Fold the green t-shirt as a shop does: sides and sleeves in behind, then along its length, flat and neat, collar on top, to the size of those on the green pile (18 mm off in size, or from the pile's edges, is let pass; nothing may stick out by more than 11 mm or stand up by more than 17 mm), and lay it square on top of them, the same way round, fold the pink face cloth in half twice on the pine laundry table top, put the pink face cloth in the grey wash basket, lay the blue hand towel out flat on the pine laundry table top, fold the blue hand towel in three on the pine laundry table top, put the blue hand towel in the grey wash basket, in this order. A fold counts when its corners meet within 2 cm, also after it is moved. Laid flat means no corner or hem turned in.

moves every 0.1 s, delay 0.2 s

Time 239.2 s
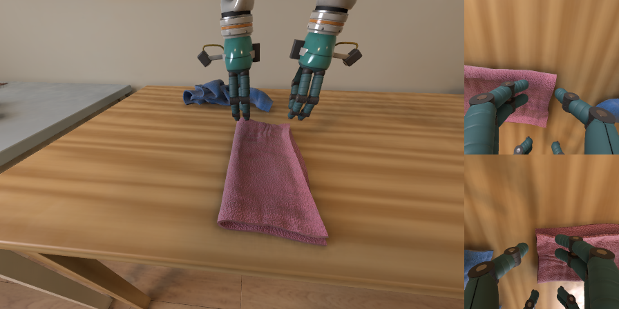C539 R538543342490600501489500401038t500472646i512527646m488527647e576467275 L507543345511599499511500599038t500528646i512473646m488473647e446453307 E514539

R510501492500504501500 L511500497500504500500 B503488522
R509501492500504500500 L509500497500504500500 B503489521
R508500492499504500500 L508500496500504500500 B503490520
R507500494499504500500 L507500498500504500500 B503491518
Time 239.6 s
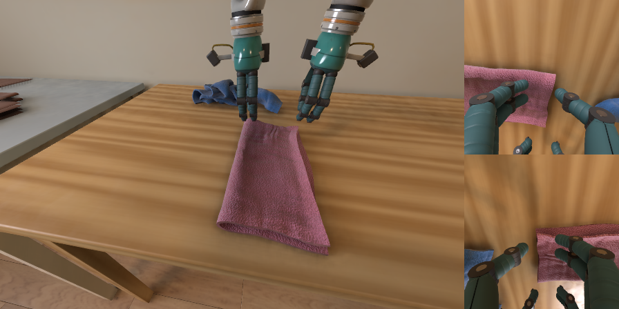C539 R543543339490599502483500401038t500472646i512527646m488527647e583466273 L512543344510599498517500599038t500528646i512473646m488473647e449454306 E514539

R506500494500503500500 L507500498500503500500 B503492516
R506500495500503500500 L507500497500502500500 B502493514
R504500496500502500500 L506500498500502500500 B502493512
R503500496500502500500 L504500499500502500500 B502495510
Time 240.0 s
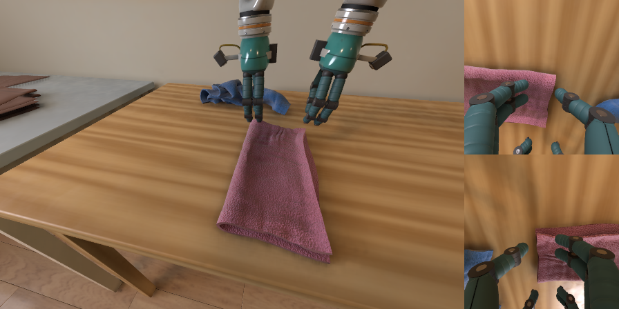C539 R546543336490599502477500403038t500472646i512527646m488527647e587465271 L515543343510599497522500597038t500528646i512473646m488473647e452455306 E514539

R503500497 L503500499500502500500 B501496507
B500498504
hold
hold
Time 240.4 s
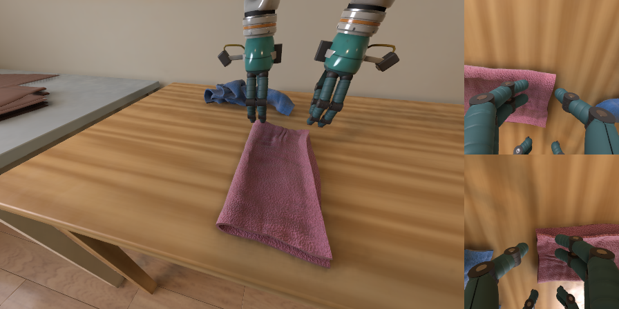C539 R547543335490599502476500403038t500472646i512527646m488527647e589465271 L516543342510599497524500597038t500528646i512473646m488473647e453455306 E514539

L500500500
R500500500
hold
hold
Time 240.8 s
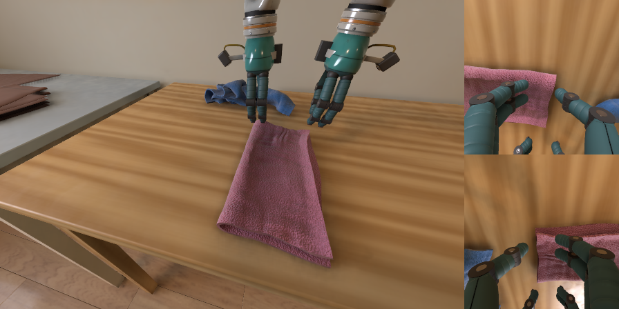C539 R547543335490599502476500403038t500472646i512527646m488527647e589465271 L516543342510599497524500597038t500528646i512473646m488473647e453455306 E514539

hold
R499504500499500500500 L500504501499500500500
R498509500498500500500 L501508502498500501500
R496513500497500500500 L502512502497500502500
R495514501497500500500 L502513503497500501500
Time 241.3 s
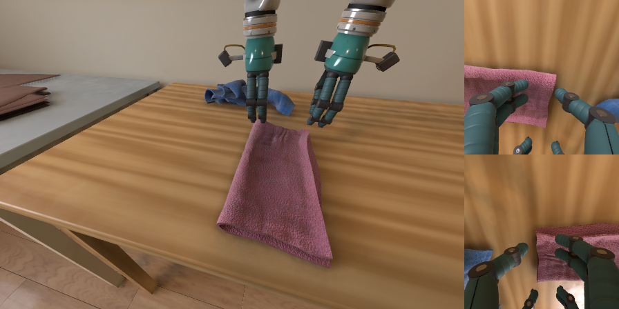C539 R547544335490599501476499403038t500472646i512527646m488527647e588466271 L516544343510599496524501597038t500528646i512473646m488473647e455458306 E514539

R496514501497500500500 L501514503497501501500
R496514500497500500500 L501513504498501501500
R496512500497500500500 L502511503498500502500
R497510500 L502509502498500501500
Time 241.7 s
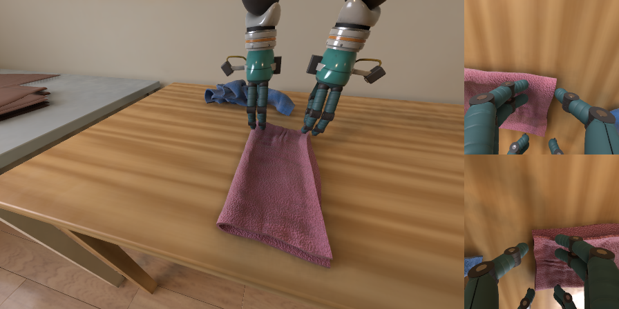C539 R544550335490599496476494403038t500472646i512527646m488527647e583471273 L517550344508599491525507597038t500528646i512473646m488473647e459464305 E514539

R498506500499500500500 L500506501
hold
hold
hold
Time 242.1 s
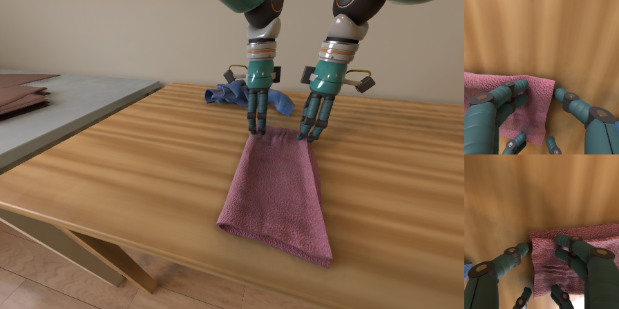C539 R543553335490599494476491403038t500472646i512527646m488527647e580473274 L517553344507599489525509596038t500528646i512473646m488473647e462468304 E514539

R500501500 L500501500
R500502500 L500502500
R500502500
hold
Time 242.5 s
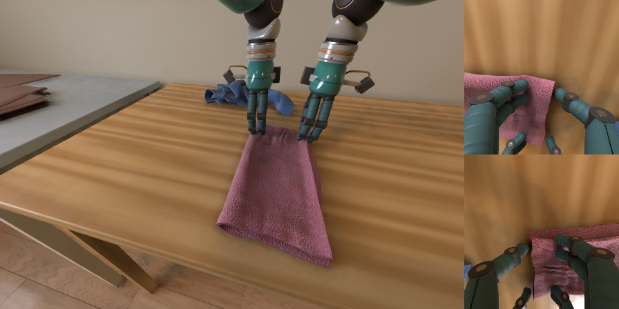C539 R543554335490599494476491403038t500472646i512527646m488527647e580473274 L517553344507599489525509596038t500528646i512473646m488473647e462468304 E514539

hold
R500501500 L500502500
R500502500 L500503500
hold
hold
